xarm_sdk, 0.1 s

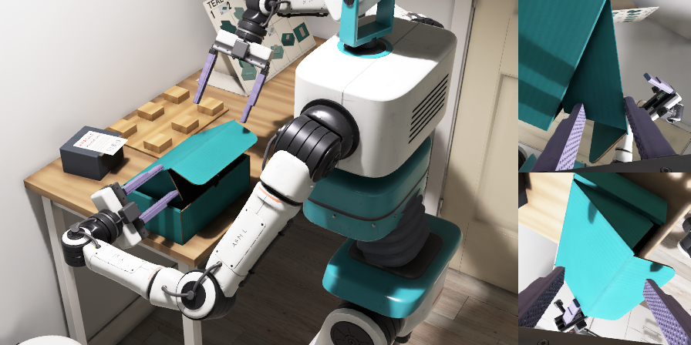R 437 -49 233, 8 56 -83, -94 -22 -25, 106. L 440 164 150, -1 -100 0, 56 -1 83, 53. Base. Camera -460 1179 1106, 45 -69 -57, -84 -54 0
right.set_servo_cartesian([437.2, -49.0, 233.2, -163.4, 30.5, -68.1])
right.set_gripper_position(705)
left.set_servo_cartesian([440.4, 164.0, 149.6, 90.1, 34.2, -0.7])
left.set_gripper_position(355)
base.move(0.0, 0.0, 0.0)

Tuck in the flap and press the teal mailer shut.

right.set_servo_cartesian([435.3, -30.8, 230.2, -170.7, 25.5, -74.6])
right.set_gripper_position(738)
left.set_servo_cartesian([440.3, 164.0, 149.4, 90.0, 34.2, -0.7])
left.set_gripper_position(352)
base.move(0.1, 0.0, 0.0)
